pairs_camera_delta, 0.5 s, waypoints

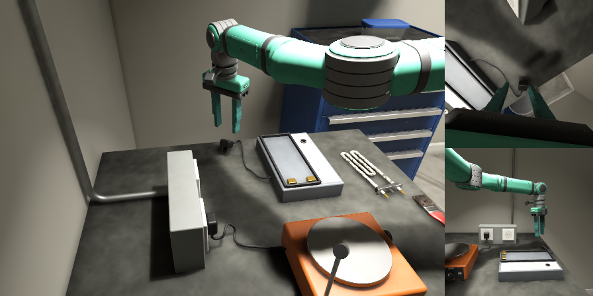R 14 -70 964, 4 78 63, -82 -34 46, 55. Camera 603, 0 -83 -56

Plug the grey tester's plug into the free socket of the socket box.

position x=-3 y=+7 z=+41 rotation rx=+3.2 ry=-2.2 rz=-6.0
